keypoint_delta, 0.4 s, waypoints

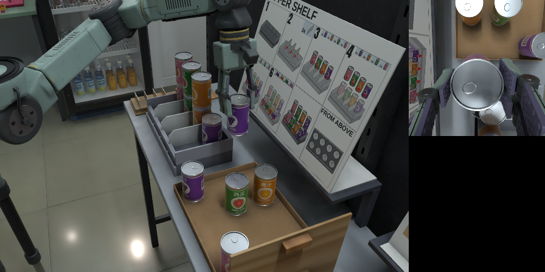R 74 443 732, 8 98 -20, -92 0 -39, 52. Base. Camera 655, -1 59 81, 100 1 0

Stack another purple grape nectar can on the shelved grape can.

R452478565479500471484500521 B500500500
